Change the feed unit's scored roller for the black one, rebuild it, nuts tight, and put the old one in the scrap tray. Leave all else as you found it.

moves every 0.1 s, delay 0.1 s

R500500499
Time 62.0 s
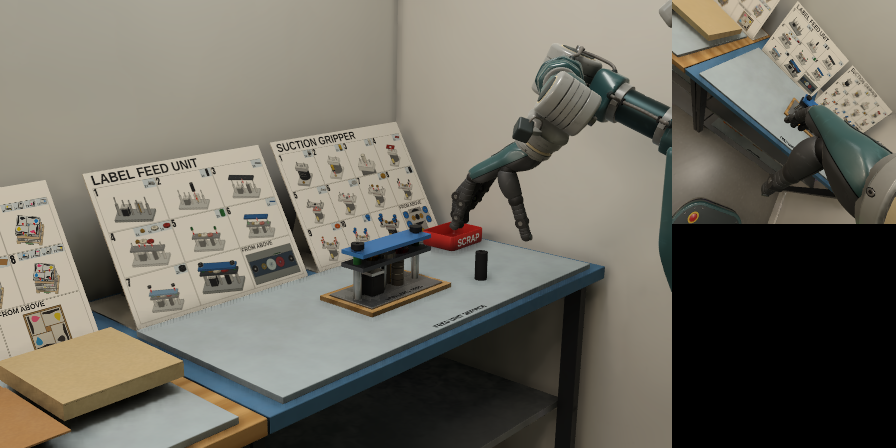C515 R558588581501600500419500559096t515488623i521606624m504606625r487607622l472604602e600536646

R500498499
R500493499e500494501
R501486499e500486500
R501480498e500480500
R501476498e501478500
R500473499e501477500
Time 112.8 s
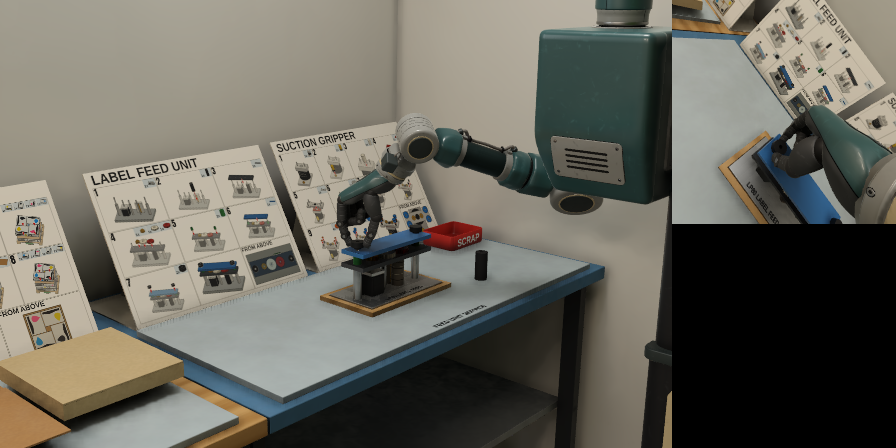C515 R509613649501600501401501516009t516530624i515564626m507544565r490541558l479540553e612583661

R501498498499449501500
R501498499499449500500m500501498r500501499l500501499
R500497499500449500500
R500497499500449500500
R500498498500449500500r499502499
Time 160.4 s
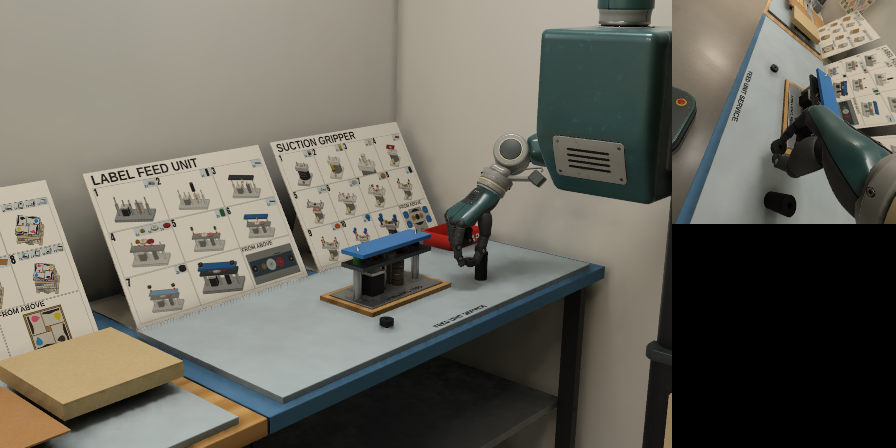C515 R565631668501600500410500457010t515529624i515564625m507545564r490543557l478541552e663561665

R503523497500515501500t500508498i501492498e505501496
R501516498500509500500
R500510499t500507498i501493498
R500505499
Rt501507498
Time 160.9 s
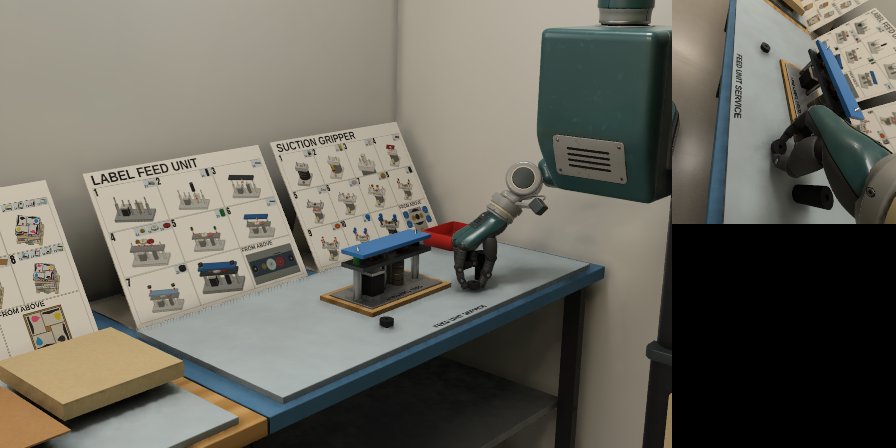C515 R566641668500600499404500473010t515529624i515564625m507545564r490543557l478541552e663563663

hold
R500499498
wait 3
Rt500503499i500497499
R500498499t500499500i500501500
hold
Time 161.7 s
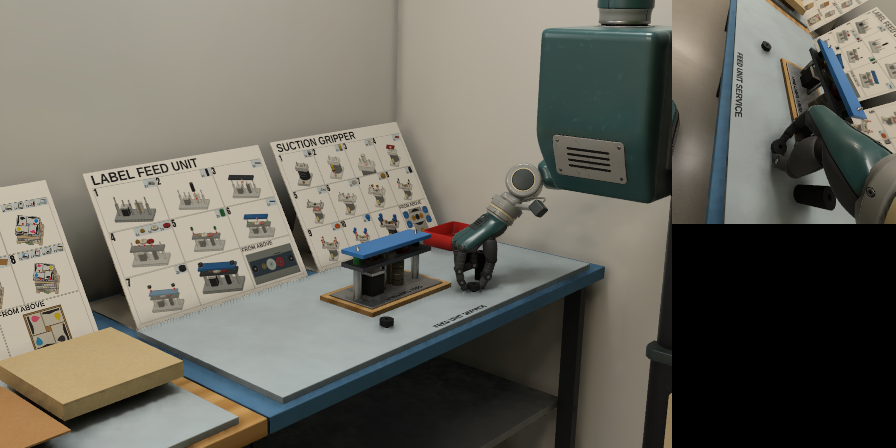C515 R566641668500600500404500473012t515529624i515565625m507545564r490543557l478541552e664562663

R500497498t500498500i500501500
R500495498t500498500i500502500
R499490498501501500500t500497500i500503500
R498480499501507500500t500496500i500503500m500500502r500499502l500500502
R497471498500513500500i500503500m500499505r500500503
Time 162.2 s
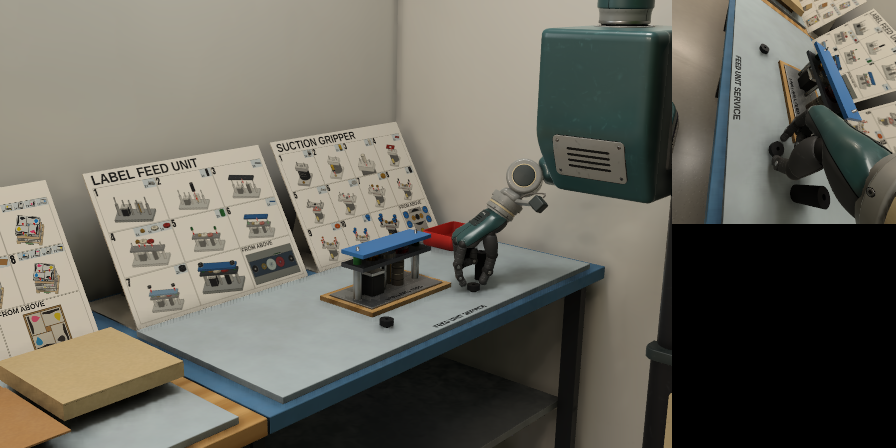C515 R566638667500600500403500475016t515526624i515568625m507545564r490543557l478541552e664561663

R493465498500517500500m499500506r500500504l501498505
R488464497500518500500m499500506r500500504l500499503
R481466496500519500500m500500502r500500503l500500503
R475469496499519500500m500500502r500500502l500500503
R470474496499520501500m500500502r500500502l500500502
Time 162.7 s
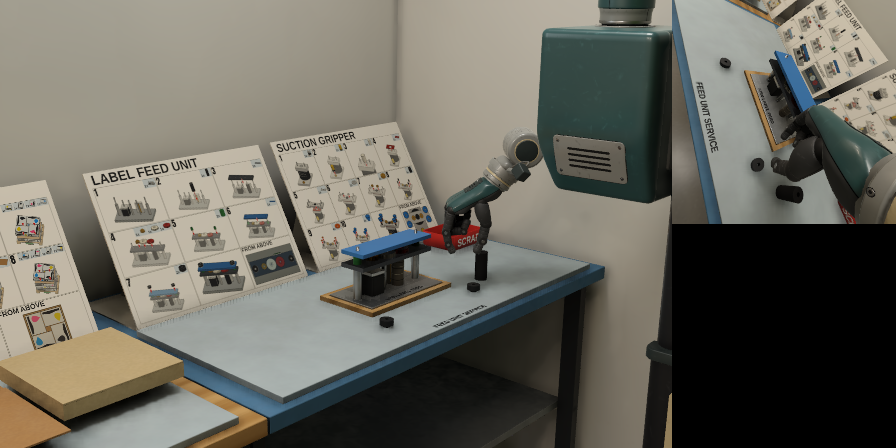C515 R560621667500600500400500506019t515523624i515571625m506544571r490542563l478540557e665557664

R468479496500520501500
R466483496500520500500m500500502r500499501l501500501
R464486496500519500500r500499501
R462489497500519500500
R462492496500519500500r500499501l500499501
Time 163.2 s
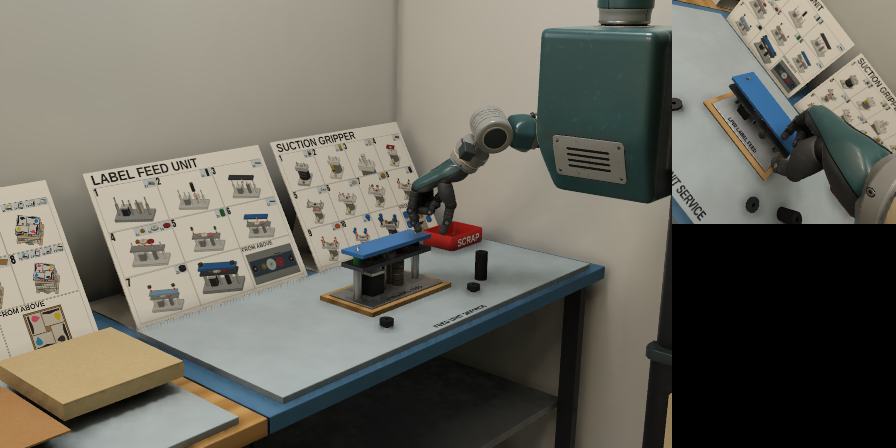C515 R542611666500600500408500540019t515523624i515571625m506544574r490541565l479540559e649570666

R462494496501519500500
R464497496501519500500r500499501
R472503497500515500500
R482508497500511500500
R492506498501506500500
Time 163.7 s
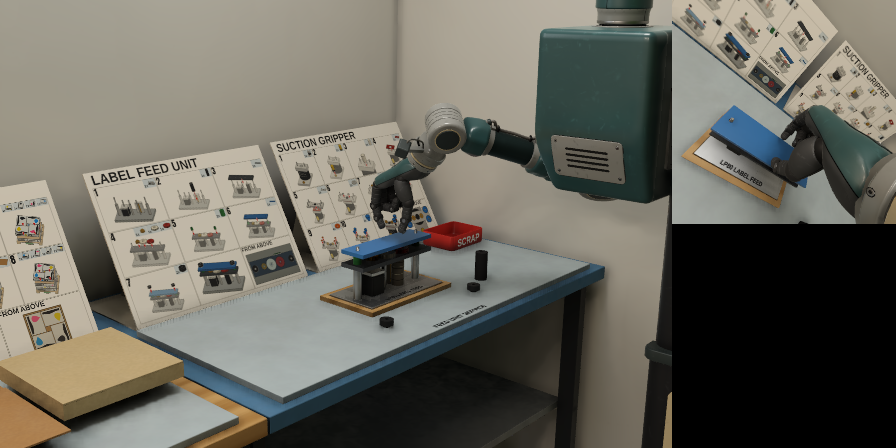C515 R524611664500600500426500567019t515523624i515571625m506544574r490540566l478539560e622582662

hold
hold
R500500499
R500500499500500500500
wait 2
Rt500499501i500502501m500500501
Rt500492502i501510502m499501512
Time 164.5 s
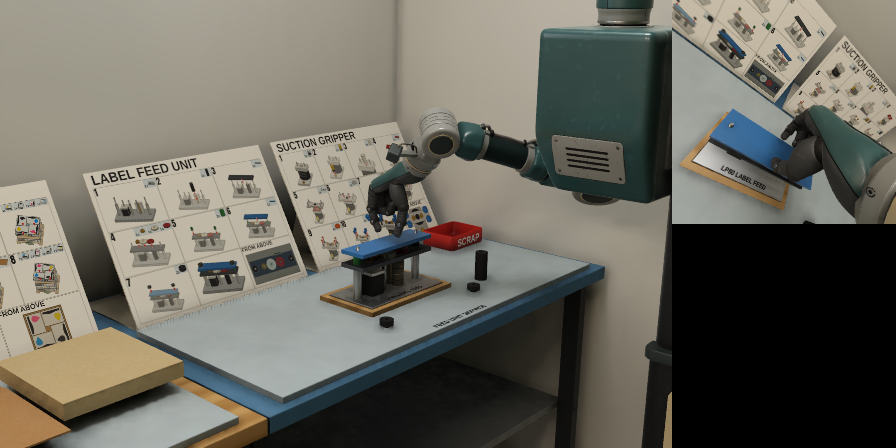C515 R523611664500600500427500569020t514523624i515571625m506544574r490540566l478539560e621583661

Rt500480502i502521502m498511533
Rt501471499i505526499m498539546
Rt501474497i507523497m498560536
Ri506514497m502545516
Rt500493498m503527502
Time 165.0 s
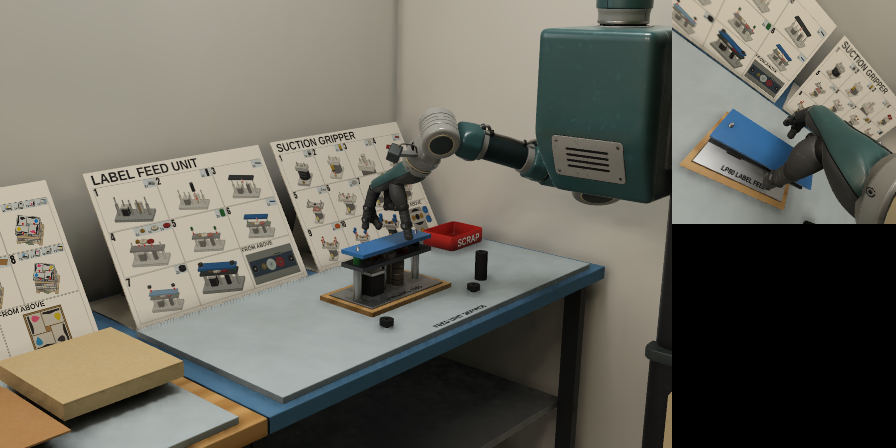C515 R523611664500600500427500569095t515490624i522604625m504597626r490540566l478539560e621583661

hold
hold
R500502498t500505501i500495501m500491500
R500505498t500511501i500489501m500488500
R500506499500500499500t500512501i500488501m500488500
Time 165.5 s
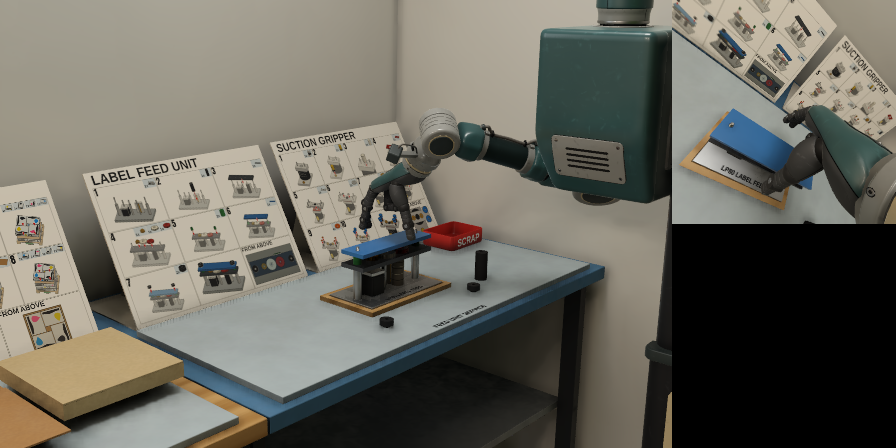C515 R523612664500600500427500569090t515494624i523599626m507598625r490540566l478539560e621583661

R500506499t500512500i501489500m500495500
R500506499t500505500i501496500m500495500
R500507498500500499500t500504500i500497500m500496500
R500507499t500504500m500497500l501500499
R500507499t500511500i499496500m500496500r500500498l501501498
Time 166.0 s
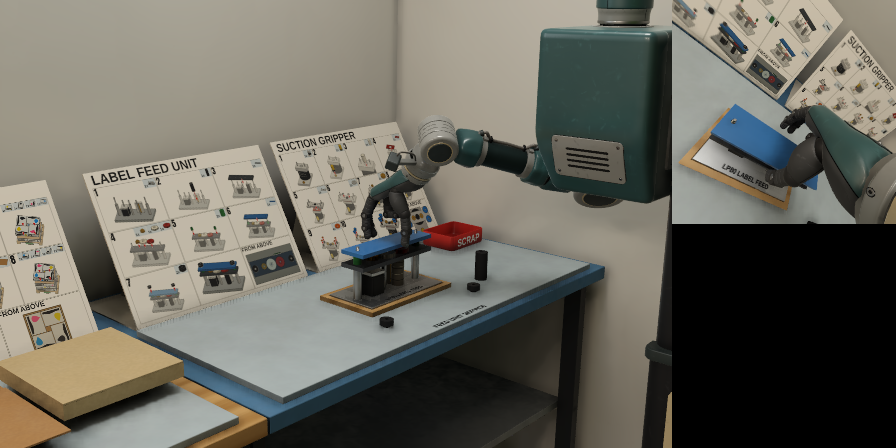C515 R523616664502600500427501569069t515505624i524589626m507589625r490540566l479539560e621584660

R500505499t500502500i500501500m500499500r500501500l500501500
R500502498t500497500i500500499r500500501
Ri500501500r500500501l500500501
R500500498
Rt500503500i500497500m500497500
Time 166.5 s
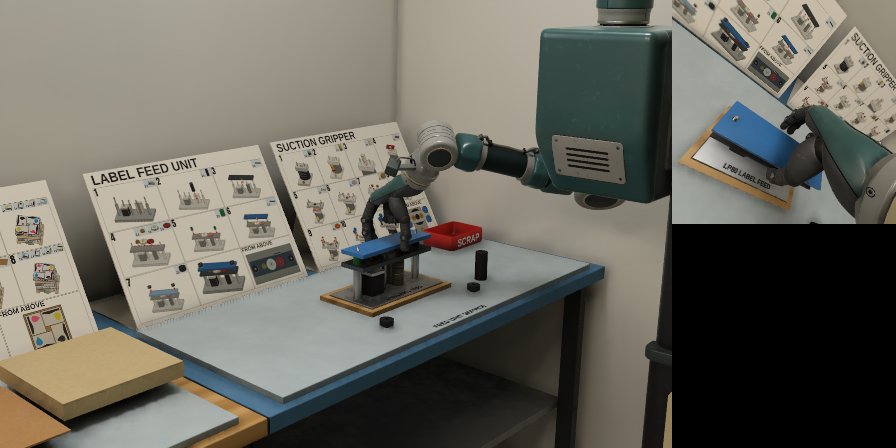C515 R523618664502600500427501569068t515506624i523589626m507588625r490540566l479539560e622585660

Rt500505500i500496500m500495500
Ri500496500m500495500
Rt500504500i500495500m500495500
Rt500504500i500495500m500495500
Rt500504500i500495500m500495500
Rt500499500i500495500m500499500
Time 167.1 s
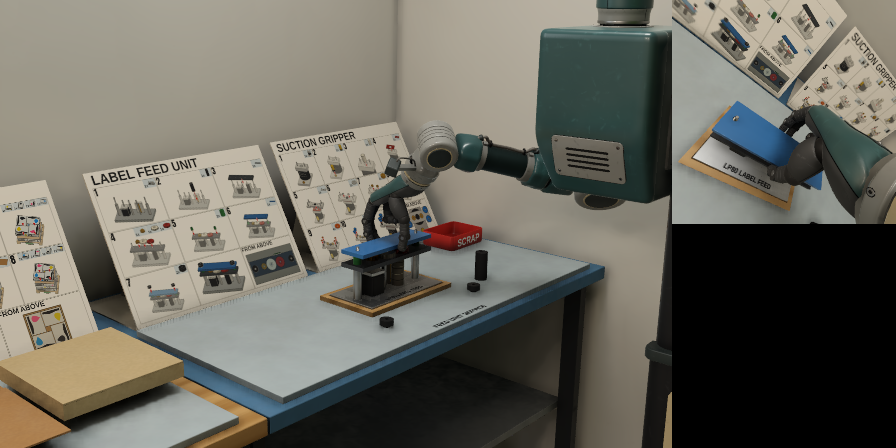C515 R523618664502600500427501569055t515512624i523581625m506581625r490540566l479539560e622585660

Ri500499500
Rt500508499i500498499m500497499r500500499l500500499
Rt501517498i500495499m500493498r500500497l500500497
Rt501522497i499491499m500490498l501500497
R500499499r500500497
Rt501521497i499489499m499488498r500500497l501501498
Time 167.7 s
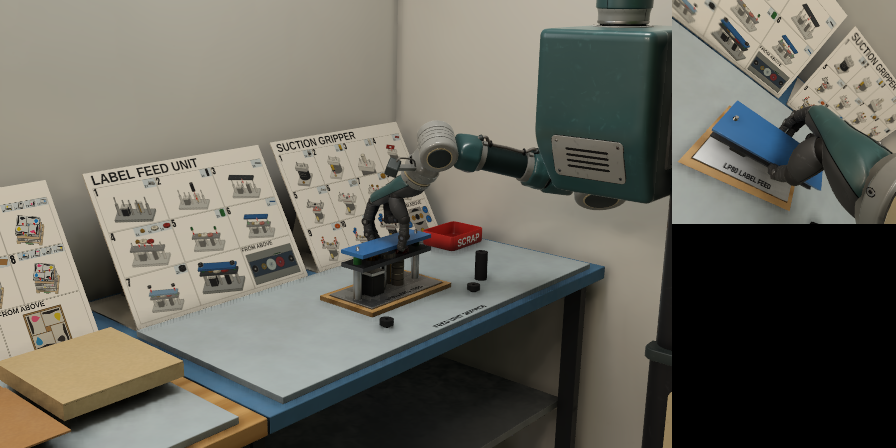C515 R523618664502600500427501569051t515514624i523580625m507580625r490540563l479539557e622585660

Rl500500498
Rr500500497l500500498
Rr500500497l500500498
R500495499
R500490499r500501497l500501498
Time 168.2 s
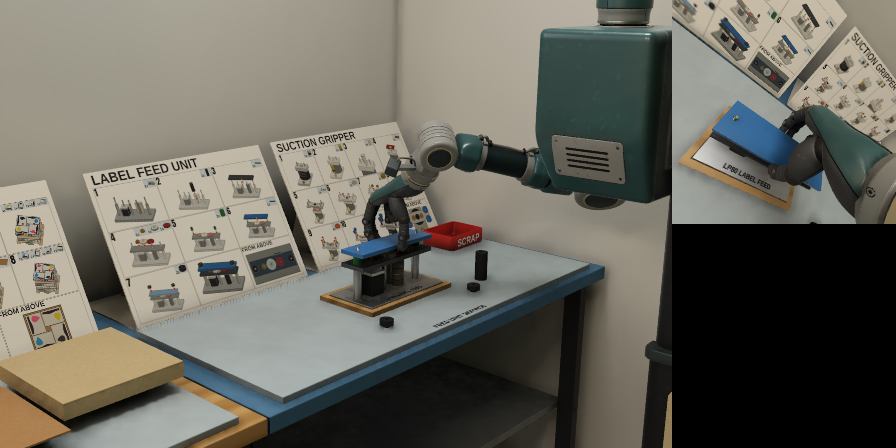C515 R523618664502600500427501569051t515513624i523579625m506579625r490540559l479540554e622585660

R500486498
R499484497e496493506
R492482493r500501499l500501499
R482481488
R469484480
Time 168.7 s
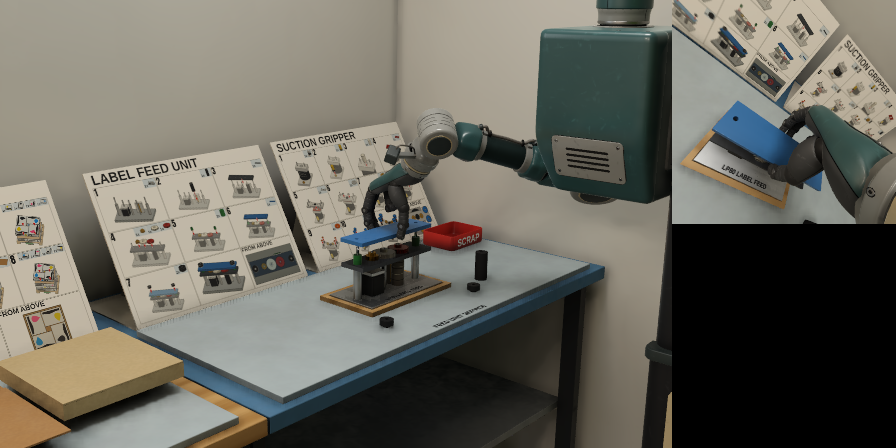C515 R521610663502600500427501569051t515513624i523579625m506579625r490541557l478541552e616582661

R460490474r499501499
R455495471
R454498470501500500500
R454502470e453496482
R455506471501500500500
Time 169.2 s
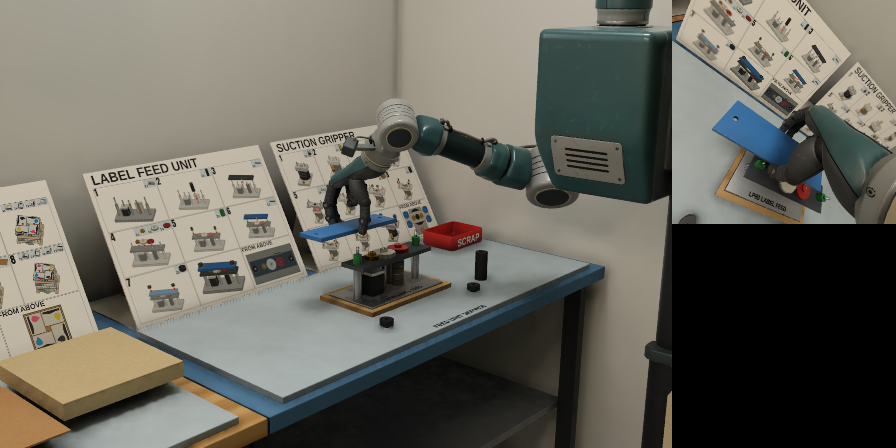C515 R500607649502600501427501569051t515513624i523579625m506579625r490542556l478542551e591582653

R456514472501500500500
R459522474501500500500
R467533478
R476541484501500500500
R487548490
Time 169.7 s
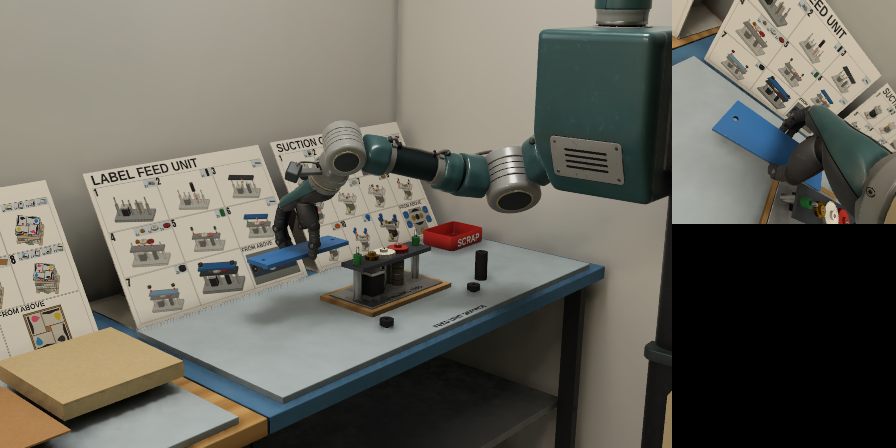C515 R479618636503600502427501569051t515513624i523579625m506579625r490542556l478542551e575583640

R494547495e499509487
R499541498e502508492
R501530500
R502520500
R501511499501500500500
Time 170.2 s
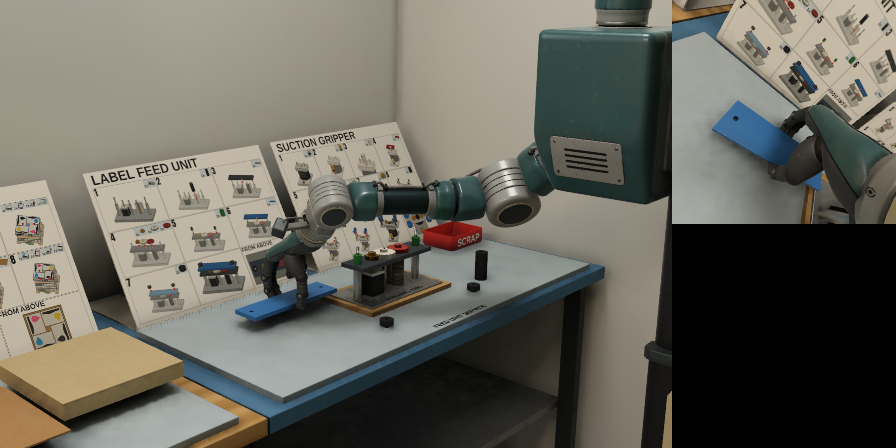C515 R477638635503600503427501569051t515513624i523579625m506579625r490542556l478542551e576587635

hold
R500501499t500521497m500489497r500501500
hold
hold
hold
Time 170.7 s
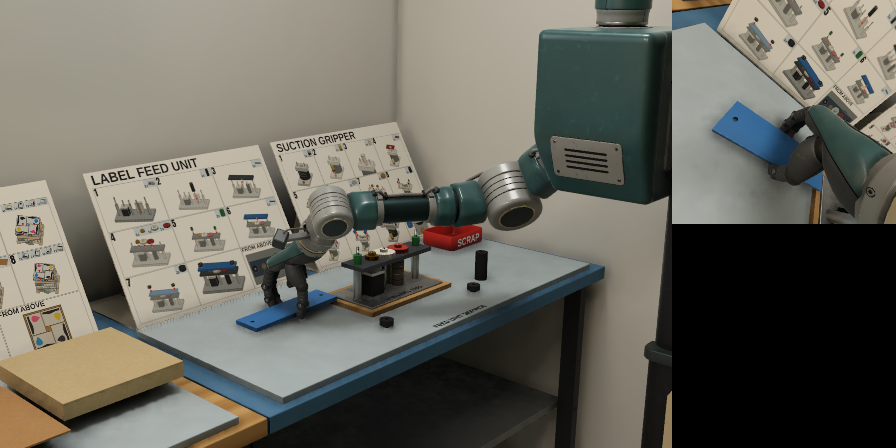C515 R477640635503600503427500569051t515513624i523579625m506579625r490543556l478542551e576587635

Rt500511499i500495500m500495499
R501498499t501500500i500501500m500500501
Rt500499500m500501500
R501497499t500499500i500502500m500501500
R500495499t500498500i500502500m500502499
R500490499t500498500i500503500m500503500
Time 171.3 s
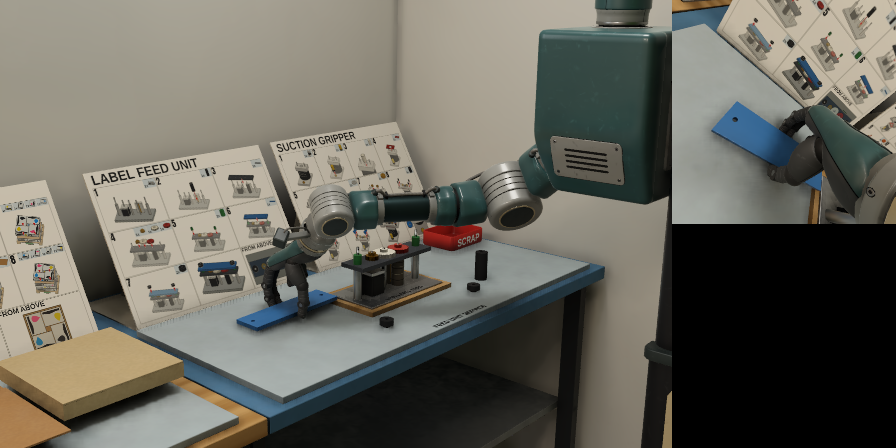C515 R477639635503600503427500569055t515511624i523581625m506581626r490543556l478542551e576587635

R502481499t500493500i500507500m500508500r500498503l500499501
R505472501499500501500t500504500i500497500m500497500r500497510l501497508
R512464504t500511500i500489500m500489500
R520460508499500501500e514494521
R529462510t500511500i500488500m500488500e521495525
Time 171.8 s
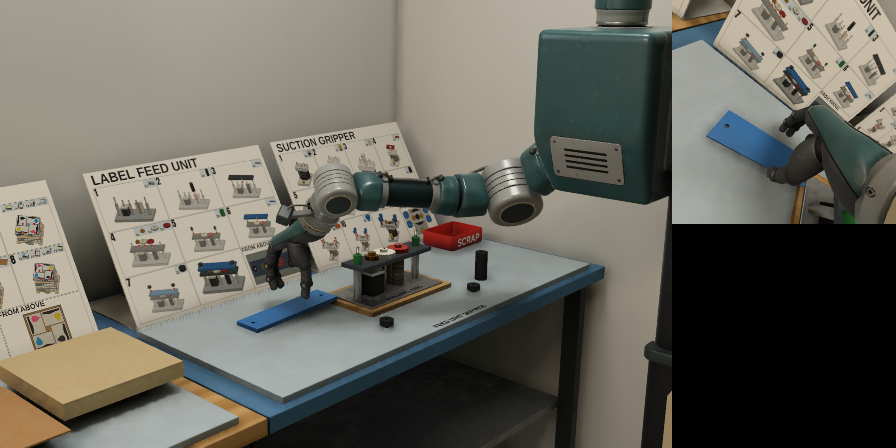C515 R480627636502600502427500569047t515515625i523577626m506577626r490540565l479539559e579585641

R535467513499500501500t500509500i500495500m500494500
R540473514t500503500i500495500m500495500
R542476515t500504500i500498500
R540482514499500500500t500504499i500496499m500497499
R535487513t500502500i500499500m500500499
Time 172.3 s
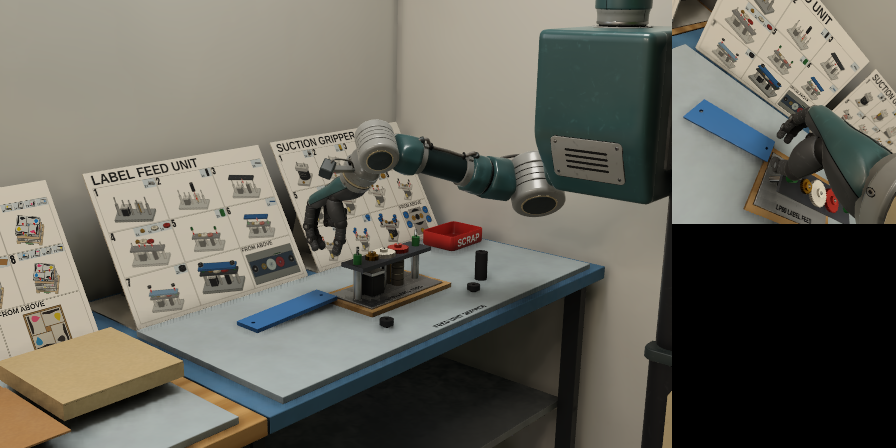C515 R499611644500600501427499569029t515524625i523568626m506568626r490540566l479539559e595585653

R526496509i500501500m500501500
R516502505500500500500
R507503502i500501500
hold
R500500499
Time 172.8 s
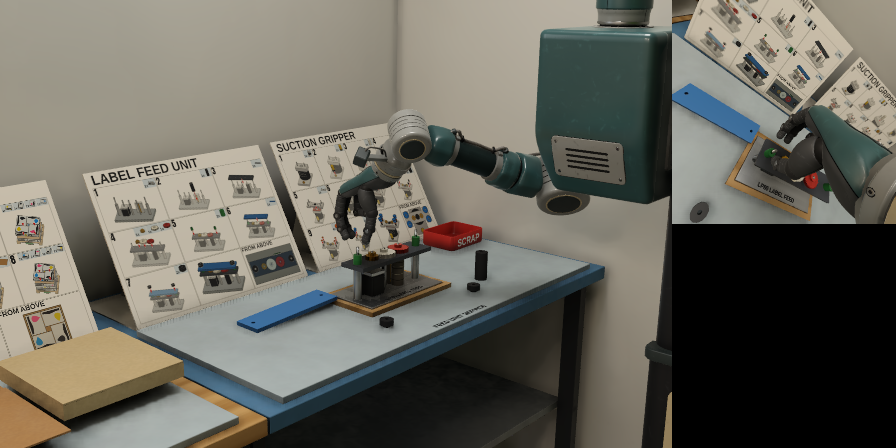C515 R508610648500600500427500569028t515525625i523568625m506568625r490540566l479539559e603586656

hold
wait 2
R501503498
R502508499e504500501
R501515499e505501500
R500518499
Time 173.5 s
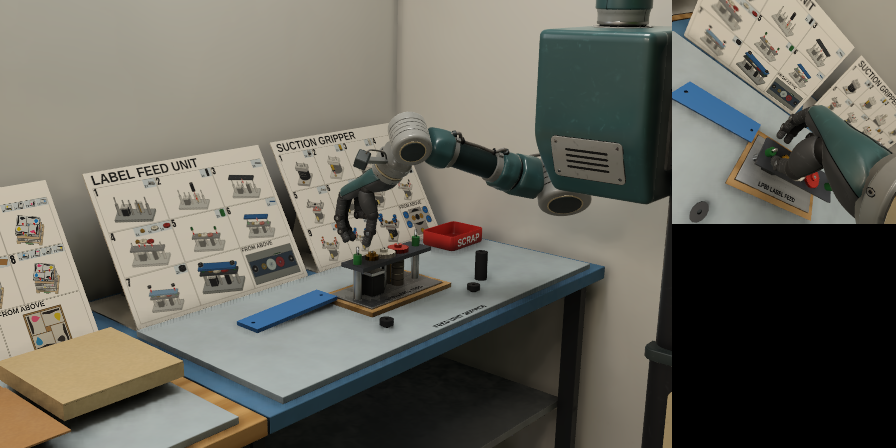C515 R509612648500600500427500569028t515525625i523568625m506568625r490540566l479539559e605586656

R500518498
R500515498
R500510499500500500500
R500505499
hold
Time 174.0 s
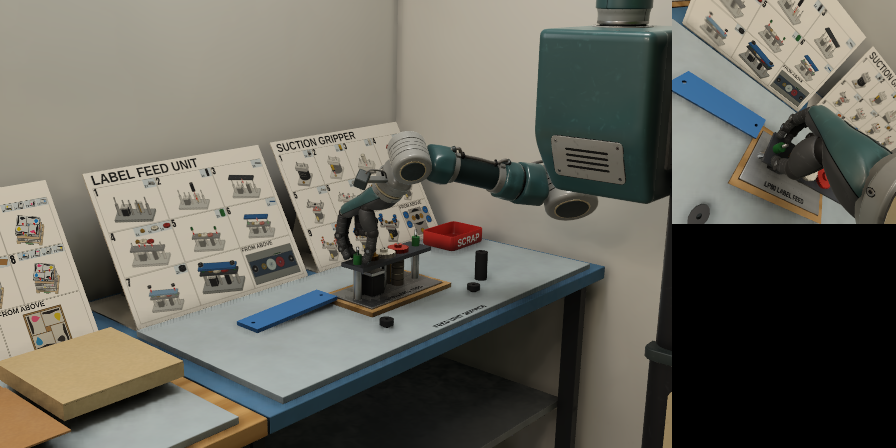C515 R509620648500600500427500569028t515525625i523568625m506568625r490540566l479539559e606588654

hold
Rt500504500i500497500m500497500
Rt500506500i500495500m500495500
Rt500506500i500495500m500495500
Rt500505500i500495500m500495500
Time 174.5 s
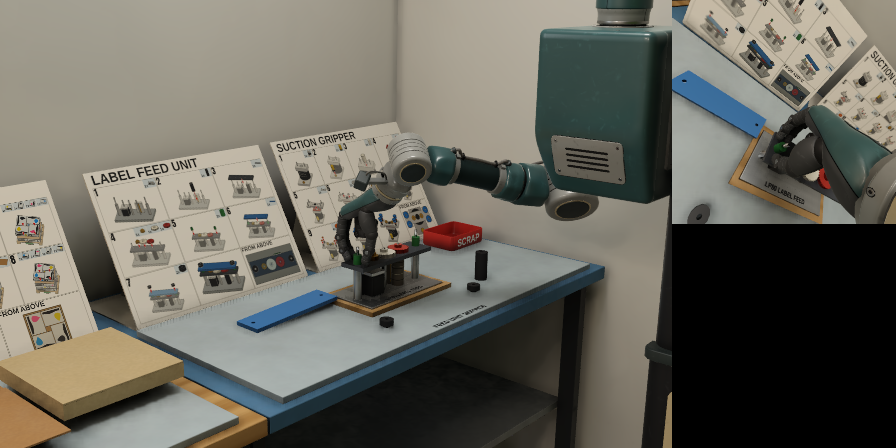C515 R509620648500600500427500569020t515530625i523564625m506565625r490540566l479539559e606588654

Rt500505500i500495500m500495500
Rt500505500i500495500m500495500
Rt500505500i500495500m500495500
Rt500502499i500499499m500499499
Rt500508497i499497499m500497498r500500499l500501499
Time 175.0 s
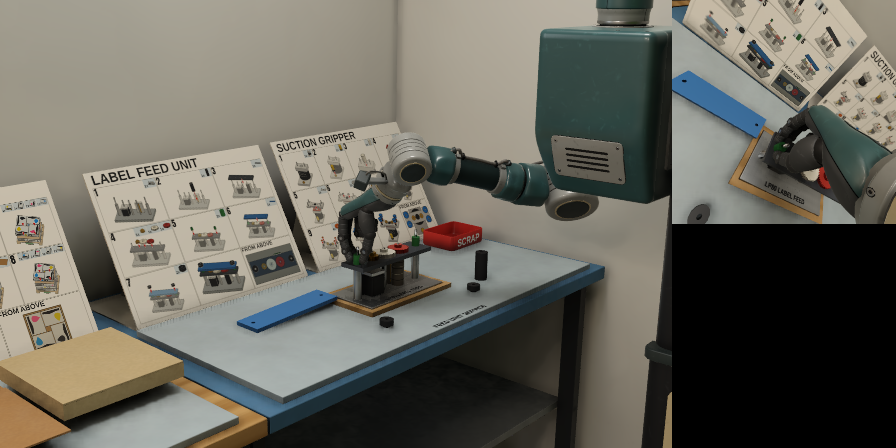C515 R509620648500600500427500569010t515534625i524559626m506559626r490540566l479539559e606588654

Rt501514495i499495498m500495497r500500497l500500498
Rt501516495i499493498m499493497l501500497
Rt501514495r500500497l501501497
Rr500500497
Rm500493497r500500497l501501498
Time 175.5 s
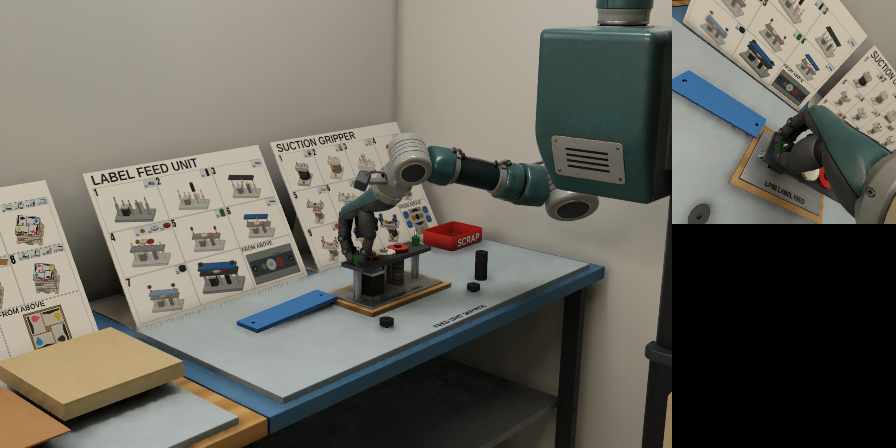C515 R509620648500600500427500569007t516536624i524558625m506558625r490540562l479540556e606588654

Rr500500497l500500498
R500498499
R500494499r500501497l500500498
R500489499
R500485498
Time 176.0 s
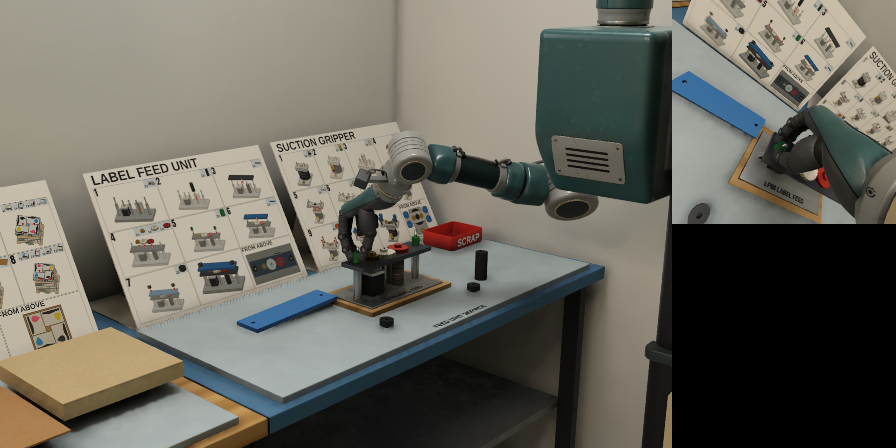C515 R509619648500600500427500569007t516536624i524558625m506558625r490540558l479540553e606588654

R500483498t500513496r500501498l500501499
R500482498
R500483497
R504488493i498493497r500502499l500501499
R509494488
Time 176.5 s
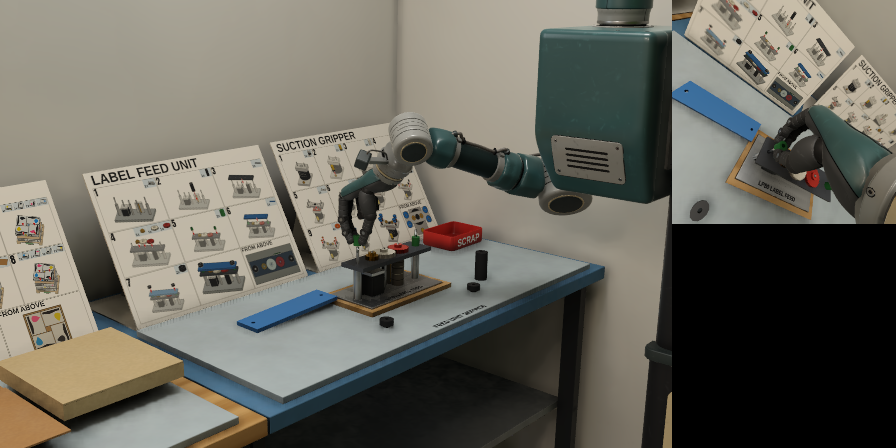C515 R509610647500600500427500569007t516537624i524558625m506558625r490542556l478541551e604586656

R516503480
R521511473e514509496
R524518468
R525523467
R523530469t499513496
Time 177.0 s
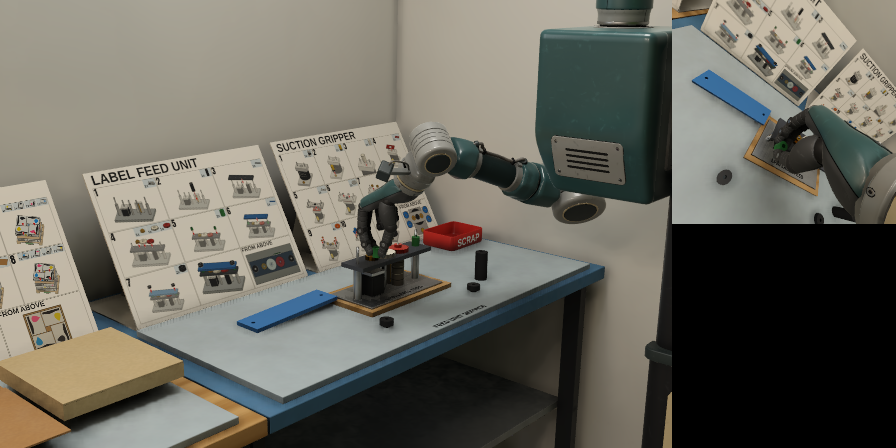C515 R520616634499600500427500569007t516536624i523558625m506558625r490543556l478542551e611591652

R520536474
R515539481500500499500e519511490
R509539488e515508492
R504533494e511506493
R502525497e508504495
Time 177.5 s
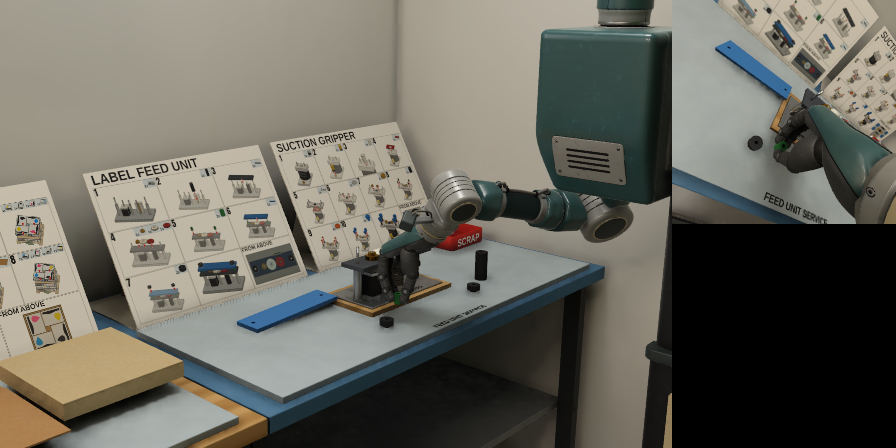C515 R527635626500600500427500569007t516536624i523558625m506558625r490543556l478542551e620597647

R501516498
R501510498
R500505498
hold
hold
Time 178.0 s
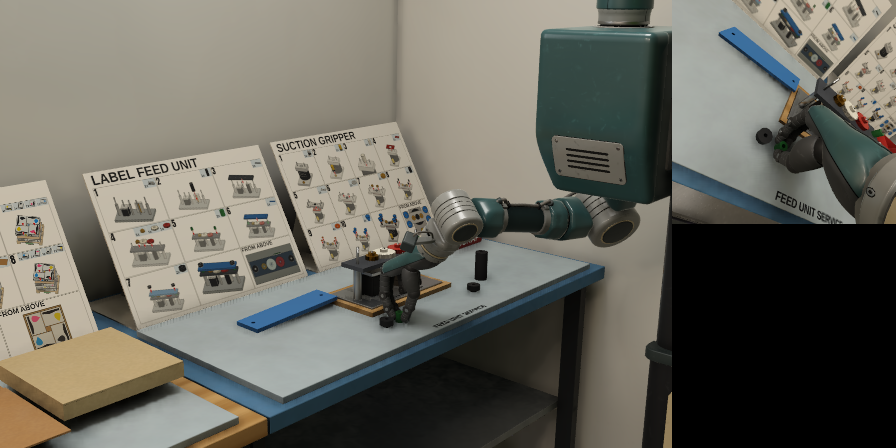C515 R528640625500600500427500569007t516536624i523558625m506558625r490543556l478542551e621598646

Rt498513495m500494498
hold
hold
Rt500507498i500497499m500497498
Rt501500500i500501500m500499500
Rt501499500m500501500
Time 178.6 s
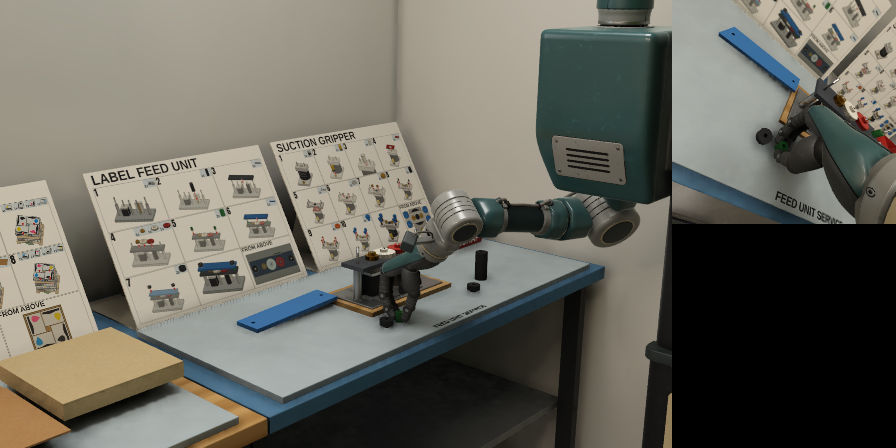C515 R528640625500600500427500569007t515536624i524558625m506559625r490543556l478542551e621598646

Rt500498500i499501500m500502500
Rt500498500i500502500m500502500
Rt500498500i500503500m500503500
Rt500492500i500508500m500508500r500498504l500499503
Rm500507500
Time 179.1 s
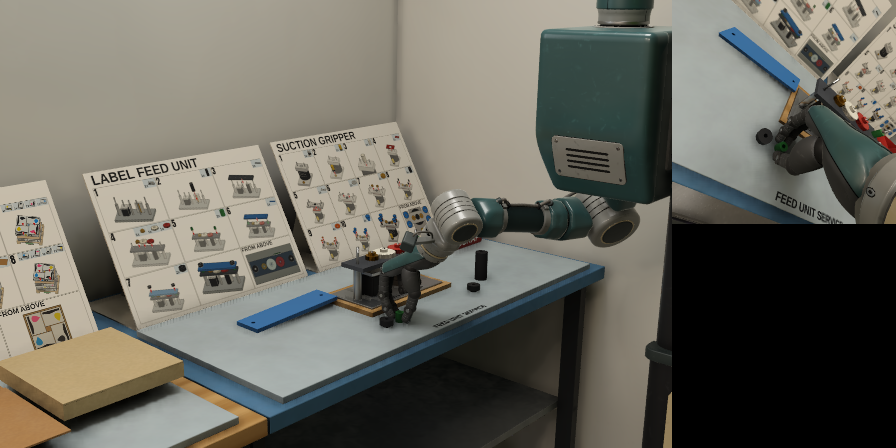C515 R528640625500600500427500569014t516533624i523562625m506562625r490543556l478542551e621598646

Rt499494500i500504500m500504500r500498507l501498506
Rl500499503
Rr500499504l500500503
Rl500500502
R500497499r500500502
